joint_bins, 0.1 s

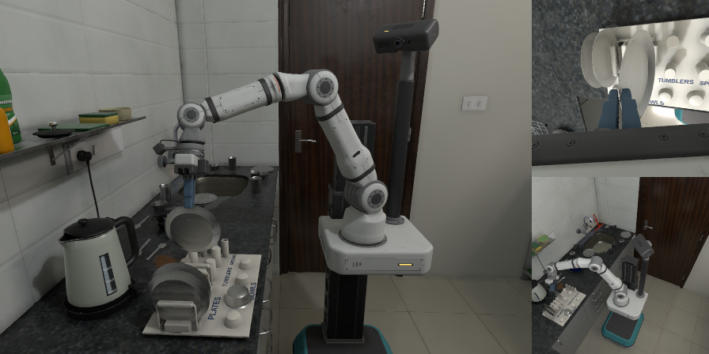R joints 69 23 83 22 66 15, 339 -526 1113, 37 -1 -93, -93 4 -37, 4. Torso joints 468. Base. Camera 1129 -304 1419, -96 -3 -29, -3 100 -2

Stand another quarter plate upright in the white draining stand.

125 132 127 135 122 126 10 128 128 128 128
